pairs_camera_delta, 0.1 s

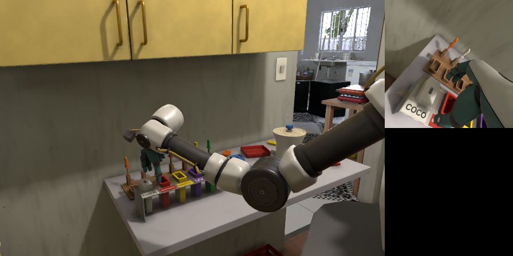R -127 143 890, 4 95 31, -51 -25 83, 73, tips 14 2 124, 23 90 126, 6 90 125, -10 40 60, -22 40 55. Base. Camera 517, -3 -96 -28

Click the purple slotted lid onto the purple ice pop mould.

position x=+49 y=-16 z=+30 rotation rx=+0.4 ry=-4.1 rz=-2.0 grip=+1 thumb thumb_x=+0 thumb_y=+1 thumb_z=+0 index index_x=+0 index_y=+0 index_z=+0 middle middle_x=+0 middle_y=+0 middle_z=+0 ring ring_x=+0 ring_y=+0 ring_z=+2 little little_x=+0 little_y=+0 little_z=+3 | base forward=+0 left=+0 turn_left=+0.0
